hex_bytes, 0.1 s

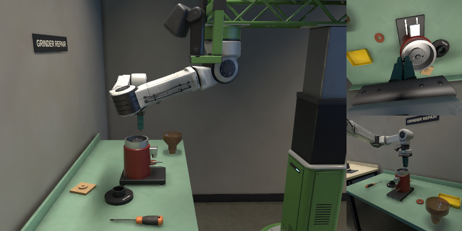R -160 381 1314, 0 100 0, 7 0 -100, 7. Base. Camera 640, 0 24 97, 100 0 0

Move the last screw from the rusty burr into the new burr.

79B8AA81F8107FB60EFF3800800800
